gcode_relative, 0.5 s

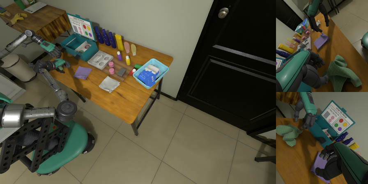R 501 -34 824, 14 5 -99, 93 34 15, 34, tips 15 22 125, 21 71 125, 4 71 125, -13 71 122, -27 73 109. L 572 165 804, 0 1 -100, -12 99 1, 34, tips 15 -22 124, 21 -71 126, 4 -71 125, -13 -71 122, -28 -73 109. Base. Camera 229 -888 1528, 42 30 -86, 48 -87 -7

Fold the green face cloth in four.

T1 G91 G1 X0.0 Y0.0 Z0.0 A0.0 B0.0 C0.0 S33.6
T2 G91 G1 X-5.9 Y16.3 Z9.3 A0.2 B-0.1 C14.0 S33.7
